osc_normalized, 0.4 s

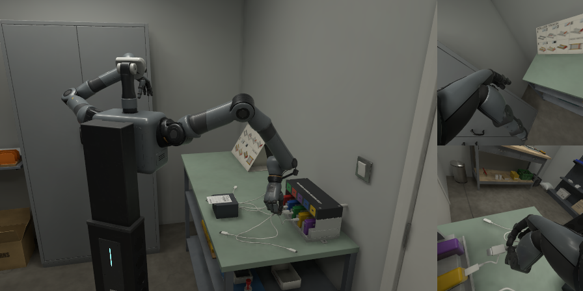R 164 -650 959, 8 -30 -95, -94 30 -17, 0, tips 16 37 108, 24 50 109, 6 45 64, -14 43 56. L 521 207 1385, 0 0 -100, -100 0 0, 96, tips 17 13 122, 29 -106 123, 6 -107 125, -18 -107 121. Base. Camera -1116 -776 1668, 91 29 -30, 31 -95 1

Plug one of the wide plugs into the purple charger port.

[0.290, 0.122, 0.178, 0.051, -0.027, 0.318, 1.00, 0.008, 0.027, -0.019, 0.000, -0.026, -0.021, 0.000, 0.000, 0.000, 0.000, 0.000, 0.000, 0.000, 0.000, 0.000, 0.000, 0.000, 0.000, -1.00, 0.000, 0.000, 0.000, 0.000, 0.000, 0.000, 0.000, 0.000, 0.000, 0.000, 0.000, 0.000, 0.000, 0.000, 0.000]
